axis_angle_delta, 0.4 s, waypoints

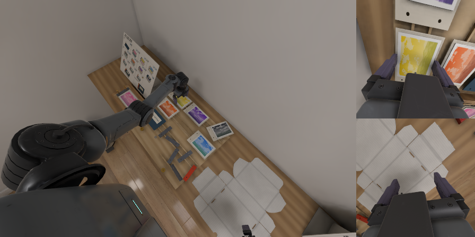R 251 -356 131, 27 -20 -94, -56 -83 2, 94. L 582 423 31, 0 0 -100, -100 5 0, 94. Base. Head 47 66. Camera 201 43 867, 28 30 -91, 73 -68 0

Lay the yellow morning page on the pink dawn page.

right position: 0.0 0.0 0.0
left position: 0.0 0.0 0.0; gripper: 8.2
base: 0.0 0.0 0.0
head: -0.1 0.0
